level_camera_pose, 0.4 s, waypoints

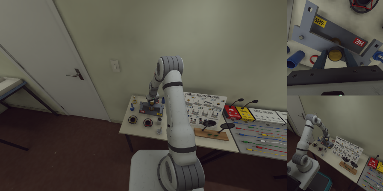R 81 742 601, 0 100 1, -94 0 -35, 47. Base. Camera 848, 0 72 69, 100 0 0
R520686400500600501406500465047 B500500500

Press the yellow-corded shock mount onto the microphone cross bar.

R520680400500600501408500461047
